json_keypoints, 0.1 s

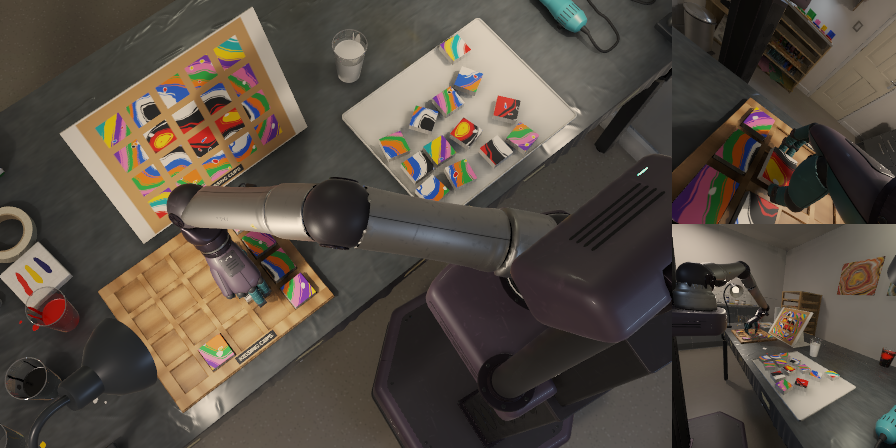R 350 417 46, 0 -1 -100, -99 -14 0, 45, tips 15 17 124, 24 77 125, 7 77 125, -11 42 56, -22 42 51. Base. Camera -64 463 1448, 29 -17 -94, -51 -86 0
{"arm": {"points": [349.5, 417.9, 166.0, 381.8, 421.5, 46.0, 317.2, 412.4, 46.0], "thumb": [14.9, 16.8, 124.2], "index": [23.6, 77.1, 125.2], "middle": [6.7, 77.0, 124.8], "ring": [-10.5, 42.2, 55.9], "little": [-22.1, 41.9, 50.7]}, "base": [0.0, 0.0, 0.000]}

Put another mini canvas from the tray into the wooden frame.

{"arm": {"points": [349.4, 417.1, 163.1, 374.3, 419.8, 43.1, 324.5, 412.4, 43.2], "thumb": [15.8, 30.5, 122.2], "index": [22.9, 70.3, 124.3], "middle": [6.5, 70.2, 123.5], "ring": [-10.3, 42.0, 56.0], "little": [-21.4, 41.5, 51.1]}}
